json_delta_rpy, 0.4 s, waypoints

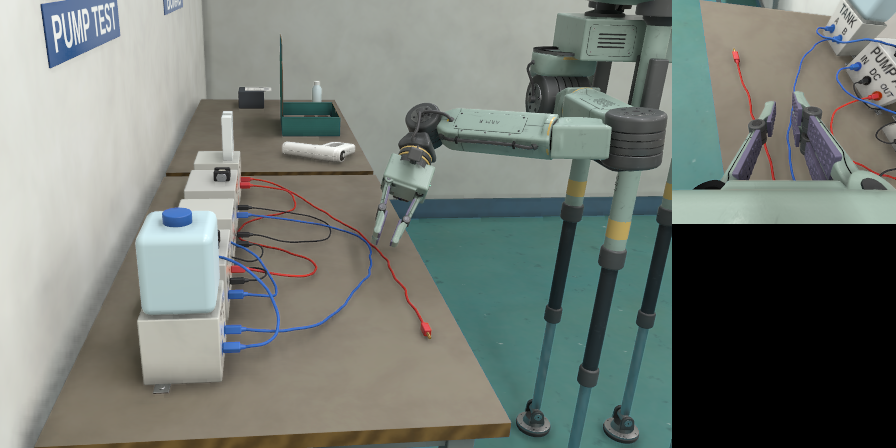R 604 385 91, 30 74 -60, 95 -19 25, 20. Base. Camera 668 1424 512, 2 -93 -36, -100 -3 2

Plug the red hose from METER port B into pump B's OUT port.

{"arm": {"position": {"x": -68.4, "y": 132.2, "z": -18.8}, "rotation": {"roll": 0.9, "pitch": -4.0, "yaw": 20.3}}, "base": {"forward": 0.2, "left": 0.0, "turn_left": 0.0}}
